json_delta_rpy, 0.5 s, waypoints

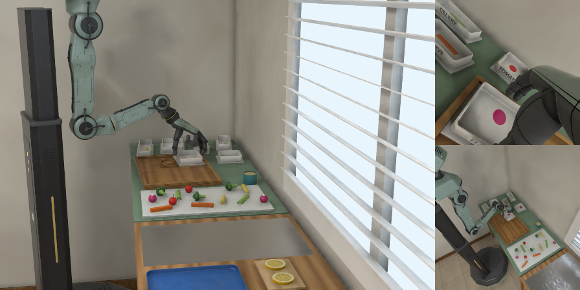R 507 -17 58, 1 0 -100, 97 -23 1, 103, tips 19 -4 149, 31 119 150, 8 118 150, -14 52 67. Base. Camera -500 -2372 743, 43 87 -25, 90 -44 0

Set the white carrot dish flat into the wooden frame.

{"arm": {"position": {"x": 0.2, "y": 0.5, "z": 34.1}, "thumb": {"thumb_x": 0.1, "thumb_y": -0.3, "thumb_z": -0.1}, "index": {"index_x": -0.1, "index_y": -0.6, "index_z": 0.0}, "middle": {"middle_x": 0.0, "middle_y": -1.1, "middle_z": 0.0}, "ring": {"ring_x": 1.0, "ring_y": -3.0, "ring_z": 10.4}}}
